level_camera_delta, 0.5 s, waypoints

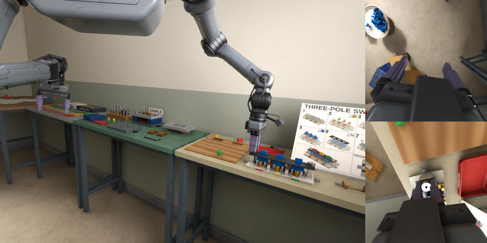R 324 268 783, -1 100 1, 60 0 80, 23. L -591 156 872, -21 97 10, 90 15 41, 94. Base. Camera 334, 1 21 98, 100 -5 0

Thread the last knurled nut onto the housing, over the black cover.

R500499499500615500477 L500501500 B500500500
